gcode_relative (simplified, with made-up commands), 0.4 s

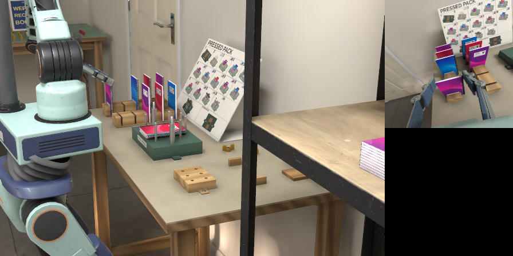R 356 520 142, 83 -11 -55, -13 -99 0, 78. Camera -421 -1491 662, 47 82 -32, 87 -49 0

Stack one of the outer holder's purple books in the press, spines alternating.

G91 G1 X0.4 Y0.1 Z31.2 A0.0 B0.0 C0.0 S72.1
